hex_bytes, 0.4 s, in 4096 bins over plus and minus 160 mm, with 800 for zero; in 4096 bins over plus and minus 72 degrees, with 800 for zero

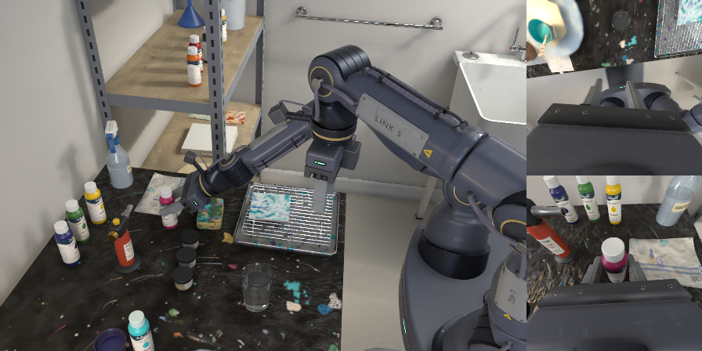R -235 809 910, -83 56 3, 4 0 100, 45. L 114 504 596, 0 100 0, 38 0 92, 43. Camera 1642, 1 61 79, 100 -2 0

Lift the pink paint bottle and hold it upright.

8197F77F5800800800BDE8008008008008008009BD
